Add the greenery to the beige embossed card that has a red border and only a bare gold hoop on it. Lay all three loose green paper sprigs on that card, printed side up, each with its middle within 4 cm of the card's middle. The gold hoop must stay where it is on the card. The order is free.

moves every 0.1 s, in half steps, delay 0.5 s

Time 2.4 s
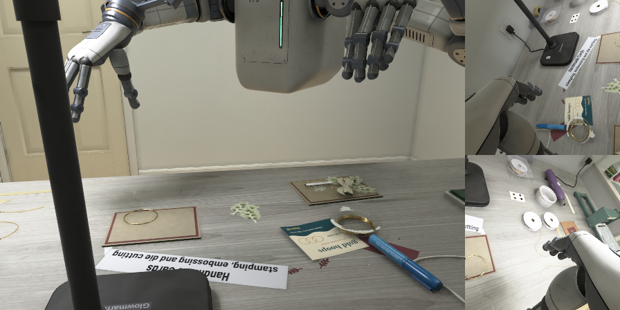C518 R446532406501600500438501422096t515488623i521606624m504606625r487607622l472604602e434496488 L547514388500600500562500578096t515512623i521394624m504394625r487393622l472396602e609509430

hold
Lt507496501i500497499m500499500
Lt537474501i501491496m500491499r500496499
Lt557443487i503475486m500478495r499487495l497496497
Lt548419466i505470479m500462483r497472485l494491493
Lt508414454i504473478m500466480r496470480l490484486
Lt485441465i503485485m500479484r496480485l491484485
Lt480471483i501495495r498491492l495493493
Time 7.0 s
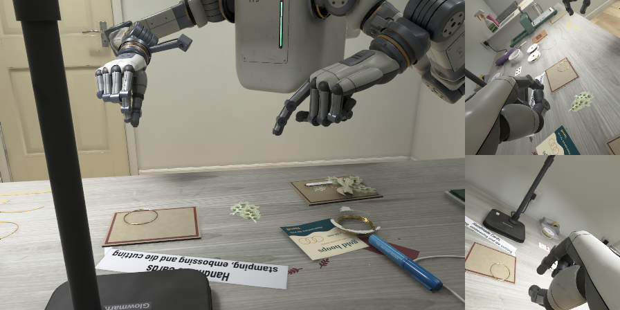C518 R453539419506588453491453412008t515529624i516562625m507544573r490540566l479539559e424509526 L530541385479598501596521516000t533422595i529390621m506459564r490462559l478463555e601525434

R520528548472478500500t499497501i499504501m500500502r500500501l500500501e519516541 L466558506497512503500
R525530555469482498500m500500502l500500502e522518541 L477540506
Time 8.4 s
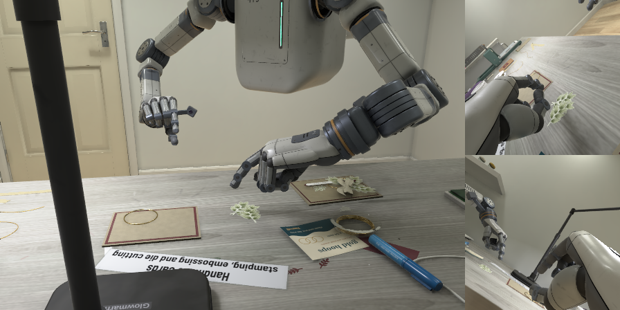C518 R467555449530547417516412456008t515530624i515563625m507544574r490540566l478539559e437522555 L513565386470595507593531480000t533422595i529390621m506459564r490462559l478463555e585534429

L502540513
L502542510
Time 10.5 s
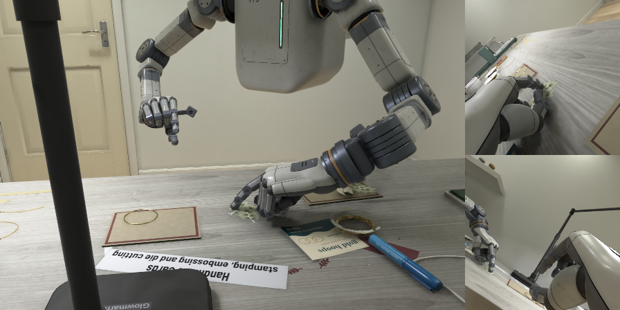C518 R467556449530545416515411457008t515530624i515563625m507544574r490540566l478539559e437523555 L513577389468595506593532481000t533422595i528390621m506459564r490462559l478463555e584538434

R499546501470500488500 L453506588500480497500
R500546500472500489500 L452504590500480497500
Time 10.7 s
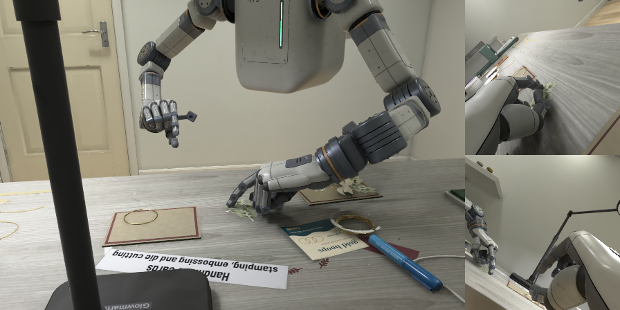C518 R467557449531542415514409461008t515530624i515563625m507544574r490540566l478539559e438524554 L511577393469595505594532484000t533422595i528390621m506459564r490462559l478463555e585539436

R500540500476500490500 L452504590500480500500i502504501e480528578
R500532500482500493500 L453504585500482500500e468528584
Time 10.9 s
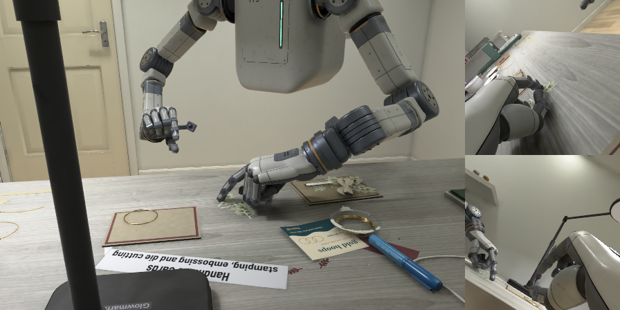C518 R466562449533530411511405472008t515530624i515563625m507544574r490540566l478539559e442532550 L506577403468595502595532493000t533422595i527390621m506459564r490462559l478463555e589542445

R497524500486500495500e522516446 L458502574501484499500
R499516501491500497500 L465502558500488497500
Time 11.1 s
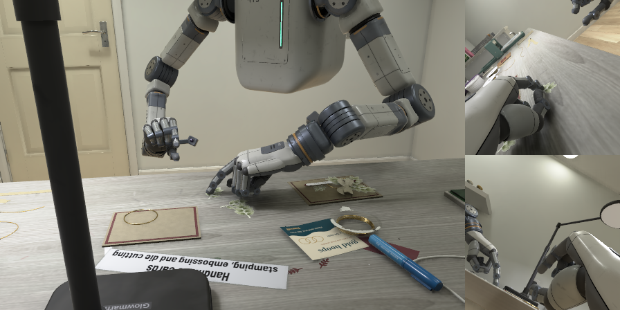C518 R466565449534521408507402480008t515530624i515563625m507544574r490540566l478539559e444535547 L502577409468595501595532499000t533422595i528391622m506459564r490462559l478463555e589543448

L474502541i501502501
L483502526
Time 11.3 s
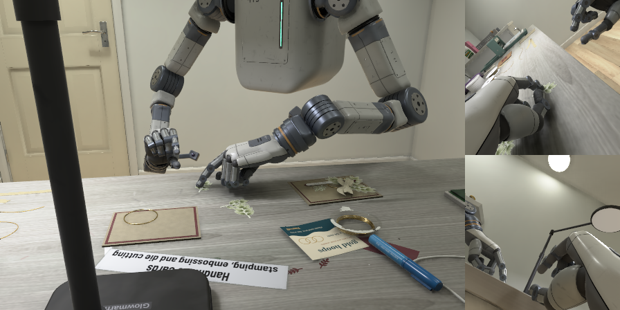C518 R467570449535510407503401490008t515530624i515563625m507544574r490540566l478539559e449541540 L497577418468595498595532506000t533422595i528391622m506459564r490462559l478463555e589545454

R499500499 L493502513i501501501
hold
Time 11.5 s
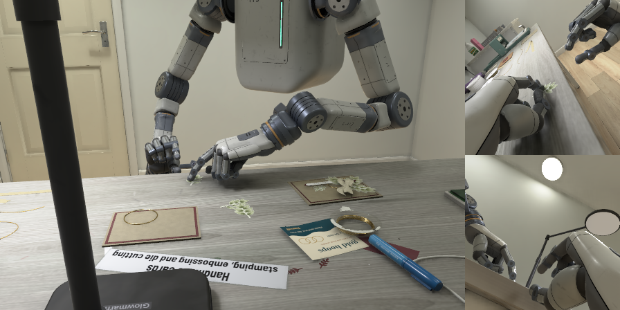C518 R467573449535502406500400498008t515530624i515563625m507544574r490540566l478539559e454545531 L491578428468595495594532514000t533422595i529392622m506459564r490462559l478463555e584550467

Li500502500
Li499501500
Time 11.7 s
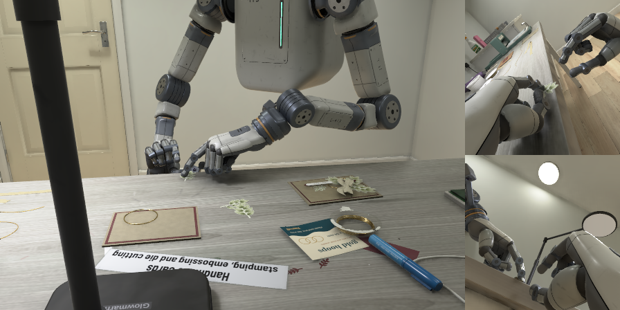C518 R467574449535500406500400500008t515530624i515563625m507544574r490540566l478539559e455545529 L488578432469595494593532517000t533422595i529392622m506459564r490462559l478463555e582550471

R501500499
R508500494 L500500500500500500500
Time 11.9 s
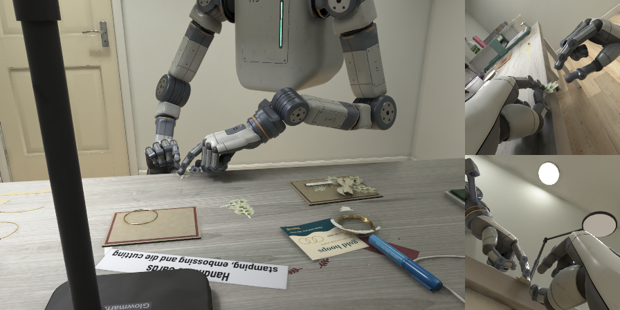C518 R467574449535500406500400500008t515530624i515563625m507544574r490540566l478539559e455546529 L487578434469595494594531516000t533422595i530391622m506459564r490462559l478463555e580551473

R514500489 Li499502501
R518500481
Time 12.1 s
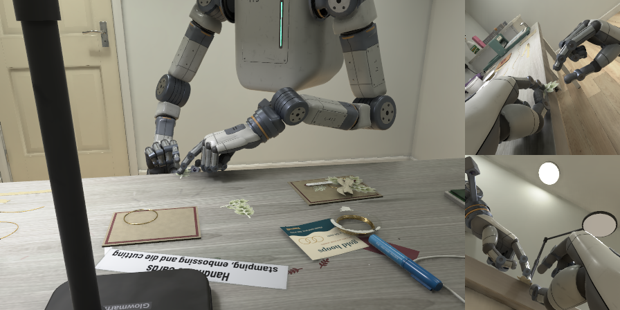C518 R466574449535500406500400500008t515530624i515563625m507544574r490540566l478539559e455545529 L487578435469595494594531516000t533422595i530391622m506459564r490462559l478463555e580551473

R515498479t500504500i500495500
R511498480
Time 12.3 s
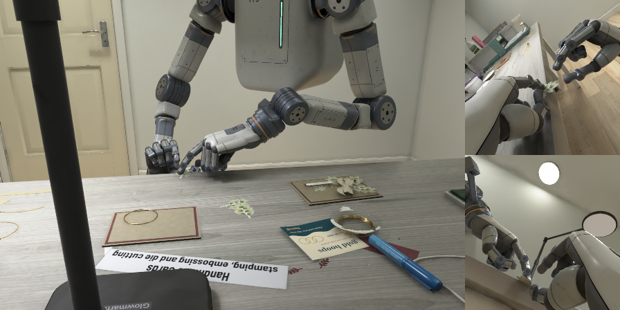C518 R466574449535500406500400500008t515530624i515563625m507544574r490540566l478539559e455545529 L487578435469595494594531516000t533422595i530390621m506459564r490462559l478463555e580551473

R505500486t500504500i500495500
Rt500504500i500495500 Li499501500
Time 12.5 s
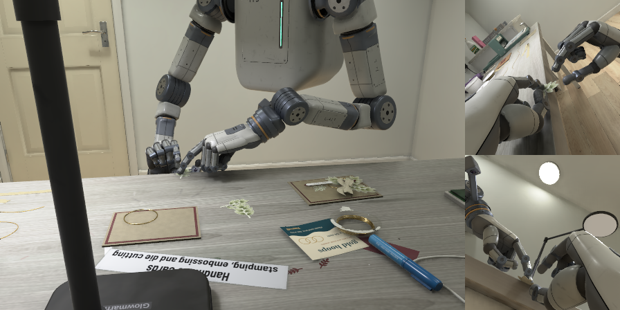C518 R468574448535500406500400500008t515530624i515563625m507544574r490540566l478539559e455546529 L487578435469595495594531516000t533422595i529390621m506459564r490462559l478463555e580551473

Rt500504500i501495500
Rt500504500i501494500
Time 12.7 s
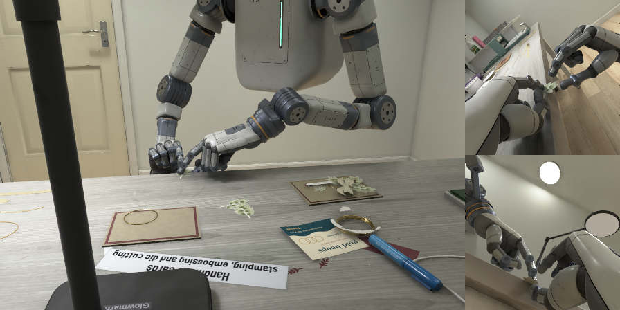C518 R469574446535500406500400500008t515531624i515563625m507544574r490540566l478539559e456546528 L487578435469595494594531516000t533422595i529391622m506459564r490462559l478463555e580551473

Rt500504500i501495499 L501498499
Rt500504500i500496499 L503486497
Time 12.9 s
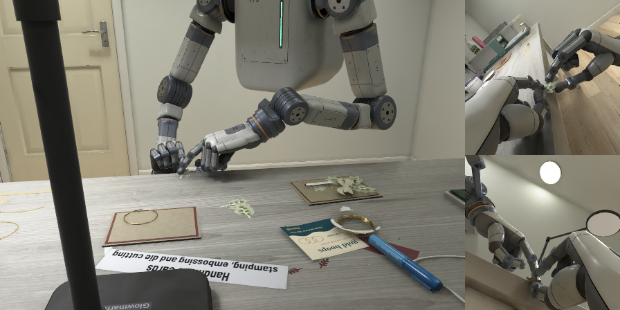C518 R470573444535500406500400500002t515534624i516559626m507544574r490540566l478539559e456546527 L487578435469595494594531516000t533422595i529391622m506459564r490462559l478463555e580551473

R500498500t500500499e492496500 L507472487500504500500
R501492499504500501500t501504498i501494498m500500499r500500499l501500499e480490512 L515462467500514500500i501499500
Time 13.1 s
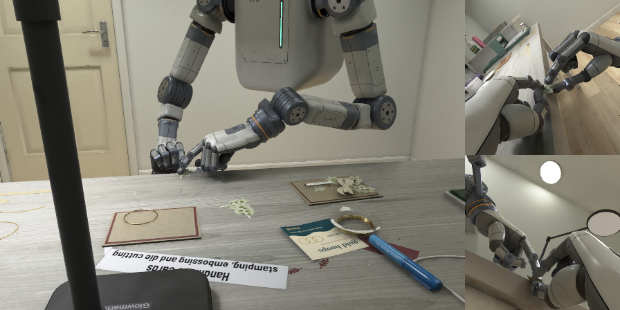C518 R471573444535500406500400500000t515536624i516557626m507544574r490540566l478539559e456546526 L487578435469595494594531516000t533422595i529391622m506459564r490462559l478463555e580551473

R500482497510500504500t501506498i502492497m500500497r500500497l501500497e468480530 L523464450501524499500
R500466494518500507500i501493498 L528478437500532497500
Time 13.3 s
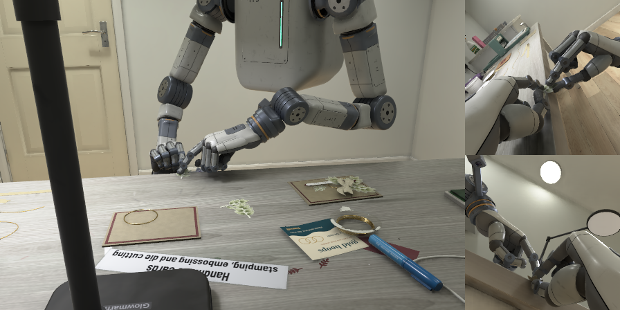C518 R471573444535500406500400500000t515539624i517552626m507544574r490540566l478539559e456546526 L487577435469595494594531516000t533422595i528391621m506459564r490462559l478463555e580551473

R498456490524502507500m500500497r500500497l501500497 L529490433499536499500e513472407
R498452482528502505500m500500497r500500497 L527496432500536500500e502474418
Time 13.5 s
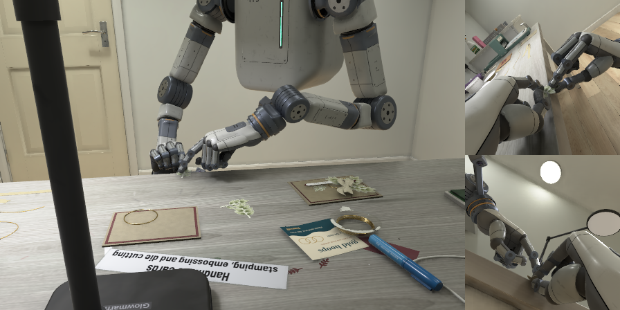C518 R471573444535500406500400500000t515539625i516552626m507544574r490540566l478539559e456546526 L487576434469595495594531516000t533422595i528391622m506459564r490462559l478463555e581551473

R500456472533500501500t500507498m500500497r500500497l500500498 L526496433503536500500e489474425
R498460459534500497500 L525494432501536499500
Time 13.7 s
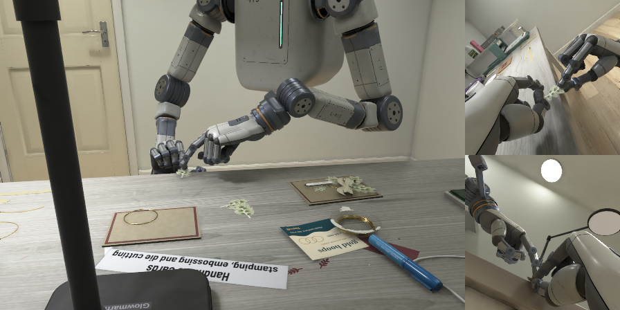C518 R471572443535504406501400496000t515539624i517550625m507544573r490540565l479539558e453544529 L490570428469595498595531507000t533422595i529390622m506459564r490462559l478463555e583549462

R497468452534502494500t501507498m500500497r500501498l500501498 L520494433500536500500
R497472446532502493500 L520496433500536500500
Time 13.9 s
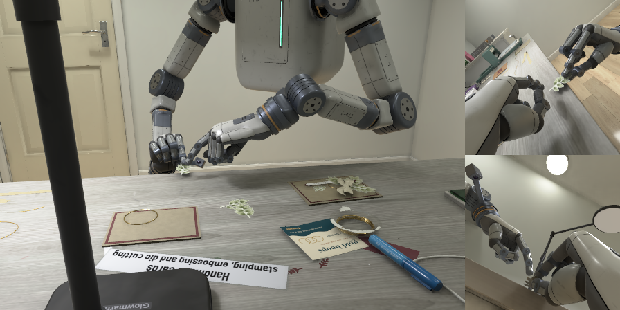C518 R471568443534511407503401489000t515540624i517551625m507544571r490540563l479539557e450542532 L492569423470595500595530497000t533422595i529390622m506459564r490462559l478463555e584548456

R497474443534502491500 L520496433499536499500
R495476434534504491500m500501498r499501499l500501499 L520496433499536499500
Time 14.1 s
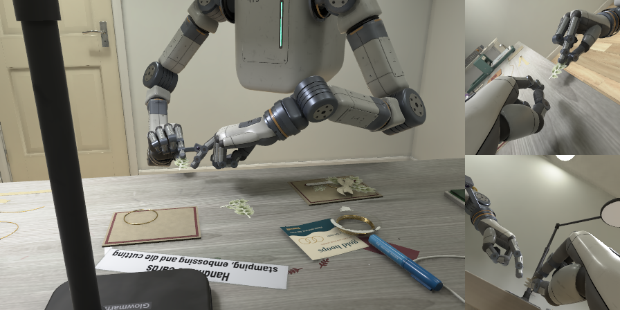C518 R470564440533522408505403478000t515539624i517550625m507544569r490540561l479539555e445538538 L495569416470595505594531485000t533422595i529390622m506459564r490462559l478463555e584545447

R495482422532504493500 L518496439499534499500
R493494410527502495500 L515496447499530499500
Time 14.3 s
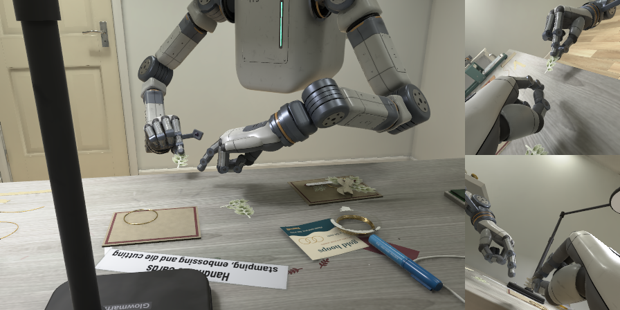C518 R470560436534533412503406466000t515539624i517550625m507544568r490540560l479539554e441534540 L498568409471595509591531472000t533422595i529390622m506459564r490462559l478463555e582542439

R492504403523502497500r500501499 L512496456499524499500
R492514400516500498500 L508498466499518499500
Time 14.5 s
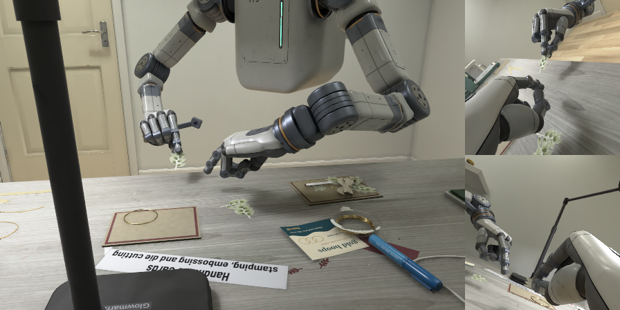C518 R470557428535545418499413451000t515539624i517550625m507544566r490540559l479540553e438531538 L501567400472595514585531457000t533422595i529390622m506459564r490462559l478463555e576537428

R493518401508500500500 L505498477500514500500
R493520410506502500500 L504500490
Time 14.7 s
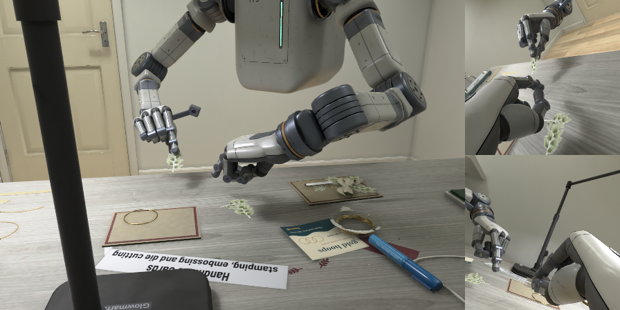C518 R470555420536554424496419441000t515539624i517550625m507545565r490541558l479541553e437531533 L503566394474595518578531446000t533422595i529390622m506459564r490462559l478463555e570532422

R495518425506502500500
R497512449
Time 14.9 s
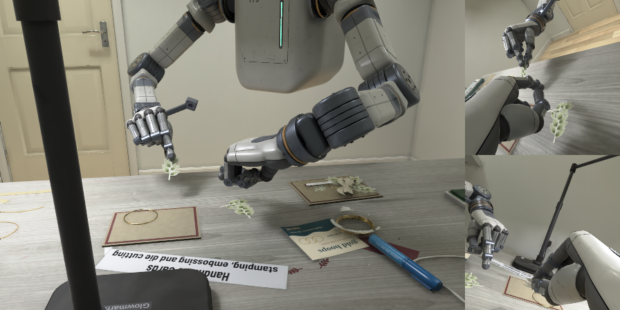C518 R469555412536558427495423436000t515539624i517550625m507545564r490541558l478541553e437531528 L504566390476595520574531440000t533422595i529390622m506459564r490462559l478463555e567530419

R495506470
R497504489
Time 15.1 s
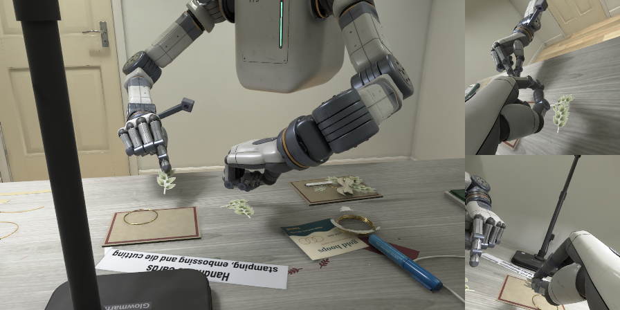C518 R468558399537562431495427432000t515539624i517550625m507545564r490542558l478541552e437528511 L505565387477595521569531434000t533422595i529390622m506459564r490462559l478463555e560525415

R500502497501500501500
hold
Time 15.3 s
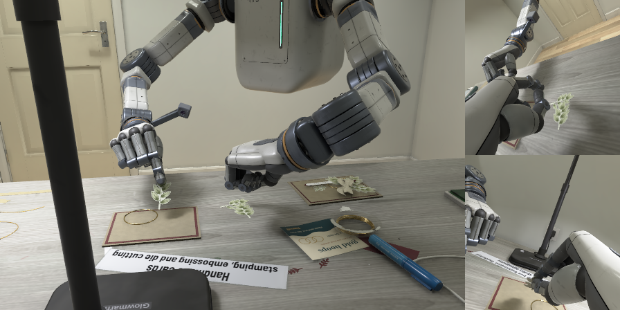C518 R468559392537563432494428430000t515539624i517550625m507545564r490542558l478541552e438527506 L505565386477595522568532434000t533422595i529390622m506459564r490462559l478463555e560524414

hold
R500508503 L499508501500502500500
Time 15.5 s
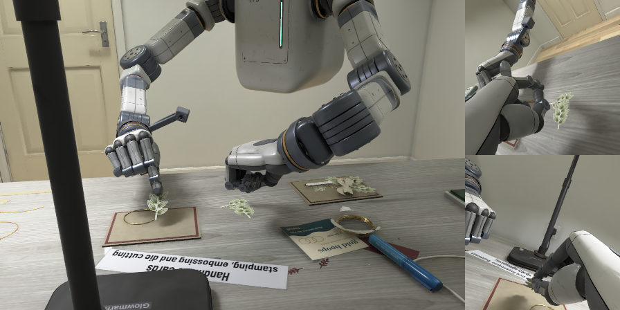C518 R467560387537564432494429430000t515539624i517550625m507545564r490542558l478541552e441524498 L505565386477595522568531434000t533422595i529390622m506459564r490462559l478463555e560524414

R500518506 L500518503500504500500
R501524507 L500532506500506500500
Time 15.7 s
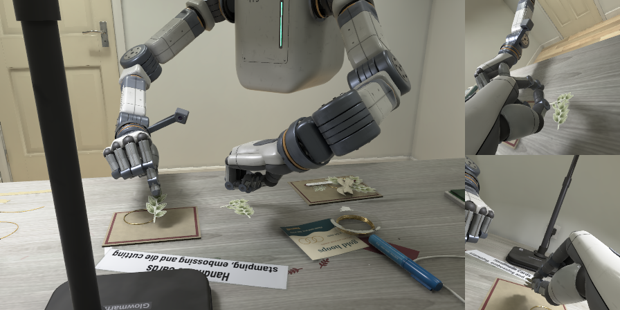C518 R468560387537564433495429430000t515539624i517550625m507545564r490542558l478541552e441524497 L505565386477595521568531434000t533422595i529390622m506459564r490462559l478463555e560524414

R502524510 L500542508499508499500
R502520510 L500540506499506499500
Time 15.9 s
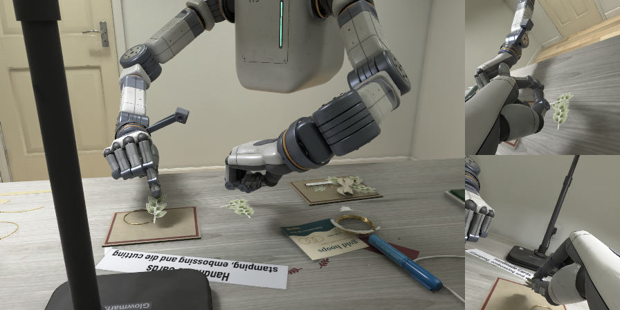C518 R468560387537565433495429429000t515539624i517550625m507545564r490542558l478541552e441524497 L505565386477595521568531434000t533422595i529390622m506459564r490462559l478463555e560524414

R500514508t501506498i501496498 L500532503
R500508503t500502499i500499499 L500524500
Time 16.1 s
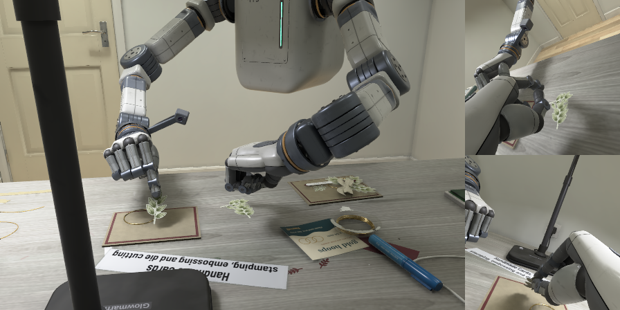C518 R468562387536564433495429429000t515539624i517550625m507545564r490542558l478541552e441524497 L505567387477595522568531433000t533422595i529390622m506459564r490462559l478463555e560524414

R500500497t500499500i500501500 L500518500
R500494494t500498500i499504501 L499512507500494500500
